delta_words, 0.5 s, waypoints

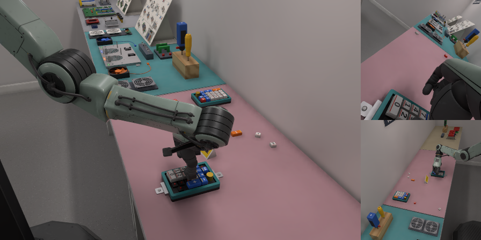R 8 561 635, -3 100 8, -28 -9 96, 30, tips 21 21 132, 22 89 132, 8 53 86, -14 49 76. Base. Camera 603, 0 54 84, 100 0 0

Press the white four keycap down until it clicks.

R left 1 up 2 away 2 tipaway 1 open 4t498498502i499504504m500499503r500499503 B500500500
